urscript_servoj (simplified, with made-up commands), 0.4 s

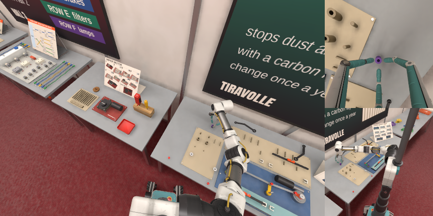R joints 54 29 -50 55 54 -87 40, 685 -368 37, 0 0 -100, 91 -42 0, 35, tips 0 -24 200, 21 12 200, -21 12 199. Torso joints 477. Base. Camera 49 0 1179, 55 8 -83, 13 -99 0
servoj([0.9483, 0.5117, -0.8769, 0.9518, 0.9372, -1.5126, 0.6982])
rq_move(203)
set_thumb([0.000, -0.024, 0.200])
set_index([0.021, 0.012, 0.200])
set_middle([-0.021, 0.012, 0.199])
set_torso([0.477])
set_base([0.000, 0.000, 0.0000])

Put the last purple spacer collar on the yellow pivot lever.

servoj([0.9270, 0.4840, -0.8880, 0.8985, 0.9199, -1.4595, 0.6912])
rq_move(204)
set_thumb([0.000, -0.025, 0.200])
set_base([0.000, 0.000, 0.0001])
